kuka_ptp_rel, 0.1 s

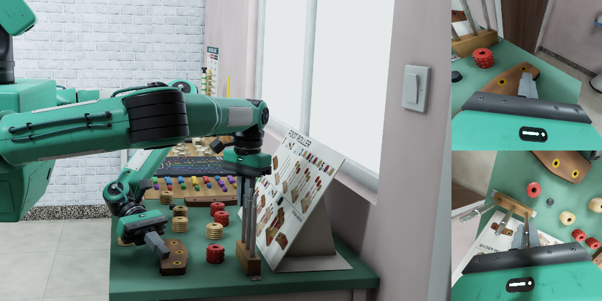R joints 104 22 -102 86 -77 84 -163, 631 -68 140, 0 0 -100, -71 71 0, 11. L joints 97 9 -131 127 -11 -62 -62, 443 -115 32, 57 -72 -40, -79 -62 -1, 0. Torso joints 499. Camera 499 -1319 523, 6 98 -20, 100 -6 3

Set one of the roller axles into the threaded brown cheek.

R: PTP_REL {A1 0.76, A2 0.08, A3 0.59, A4 -0.20, A5 0.61, A6 0.99, A7 -0.19}
R: GRIP(0.0)
L: PTP_REL {A1 -0.05, A2 0.02, A3 -0.03, A4 -0.03, A5 -0.08, A6 0.01, A7 0.00}
